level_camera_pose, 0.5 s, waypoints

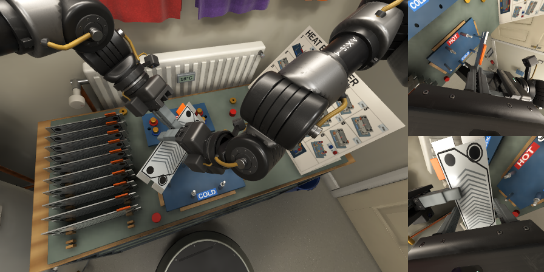R -19 413 190, -63 71 31, 64 70 -32, 75. L -23 396 238, 63 71 -32, 63 -71 -32, 3. Base. Camera 638, 10 87 48, 99 -12 0
R495603297437571531564570468075 L494599310563571468563429468003 B500500500

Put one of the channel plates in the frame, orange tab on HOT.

R496604297437571531563570468066 L493598310563570468563429468022 B501500500
